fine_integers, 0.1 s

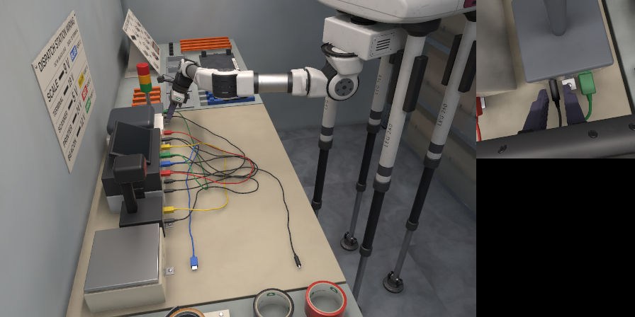R 646 -556 870, 41 -15 -90, -34 -94 0, 23. Base. Camera 1072 865 1649, -38 -72 -57, -88 48 -2
64586,-55578,87044,29400,-5170,6833,2272,0,0,0

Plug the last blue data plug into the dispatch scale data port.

64482,-55435,87829,29404,-5171,6820,2272,0,0,0
